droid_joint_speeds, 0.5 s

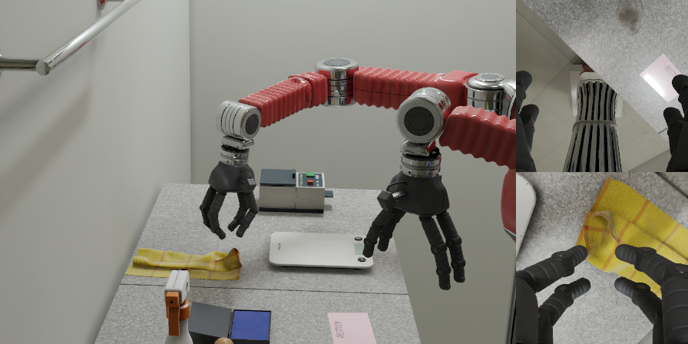R joints 86 81 -88 91 86 -81 24, 468 -564 948, 9 -3 -100, 97 -23 10, 25, tips 18 -21 146, 18 20 147, -18 20 146, -18 -20 146. L joints 99 6 -80 70 -88 102 -25, 549 -26 1089, 0 0 -100, 0 -100 0, 126, tips 18 74 147, 18 -74 147, -18 -74 147, -18 74 147. Torso joints 450. Camera 1556 706 1656, -64 -69 -33, -74 67 2

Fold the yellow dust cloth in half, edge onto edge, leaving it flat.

[0.12, -0.12, -0.13, -0.08, 0.08, -0.14, -0.60, 0.80, 0.000, 0.000, 0.000, 0.000, 0.000, 0.000, 0.000, 0.000, 0.000, 0.000, 0.000, 0.000, 0.00, 0.00, 0.00, 0.00, 0.00, 0.00, 0.00, 0.00, 0.000, 0.000, 0.000, 0.000, 0.000, 0.000, 0.000, 0.000, 0.000, 0.000, 0.000, 0.000, 0.000]
